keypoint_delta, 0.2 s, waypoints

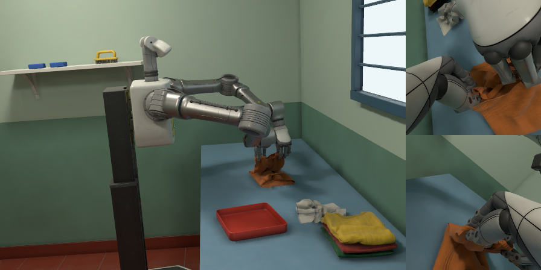R 237 562 1893, -1 93 38, 0 -38 93, 1, tips 17 41 135, 26 56 136, 7 60 137, -12 52 132. L 346 562 1914, -1 93 38, -26 -37 89, 0, tips 18 -45 133, 24 -61 135, 7 -59 134, -11 -55 131. Base. Camera 1482, -2 22 98, 100 7 0

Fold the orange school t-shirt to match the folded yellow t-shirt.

R503521475501496512501498503t502521492i497488495m499491496r500499499 L502520475502497508502498508t501487495i499510496m500504498r500500500 B500500500
